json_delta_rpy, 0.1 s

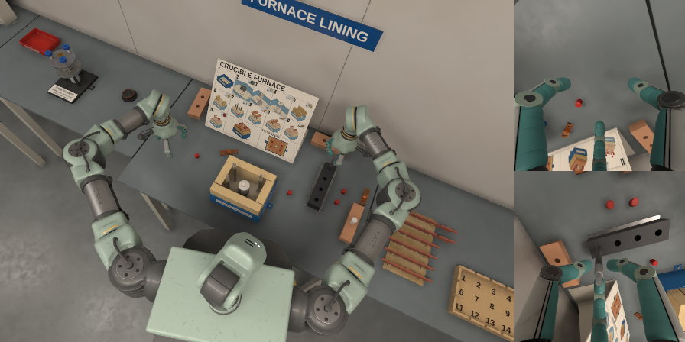R 616 -281 928, -1 0 -100, -50 87 1, 26, tips 0 -21 146, 18 11 147, -18 11 147. L 564 357 881, 1 0 -100, 25 97 0, 94, tips 0 55 147, 48 -28 147, -48 -27 147. Base. Camera -28 -37 1953, 45 3 -89, 19 -98 6

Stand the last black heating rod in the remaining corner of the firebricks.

{"right": {"grip": 0.18}, "left": {"grip": 0.67}}
